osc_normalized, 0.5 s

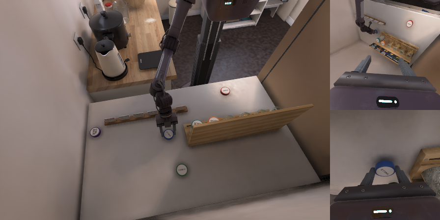R 647 -411 32, 47 3 -88, -6 100 0, 58. L 333 66 543, 46 -45 -76, -9 84 -54, 80. Base. Camera 971 -427 862, -50 1 -87, 10 99 -4

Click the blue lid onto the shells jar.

[-0.310, 0.532, 0.331, 0.000, 0.000, 0.000, 0.13, -0.004, 0.004, 0.001, 0.000, 0.000, 0.000, -0.45, 0.000, 0.000, 0.000]
